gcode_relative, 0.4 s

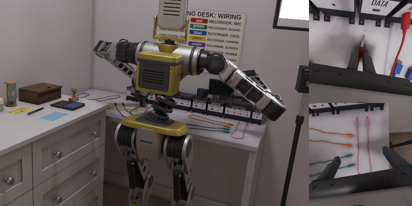R 384 -321 882, 46 8 -88, 17 -99 0, 110. L 521 315 756, 41 -7 -91, -16 -99 0, 12. Base. Camera -1416 -510 1346, 90 35 -26, 38 -92 8

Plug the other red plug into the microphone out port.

T2 G91 G1 X-44.1 Y7.6 Z24.8 A0.1 B0.0 C1.5 S0.2
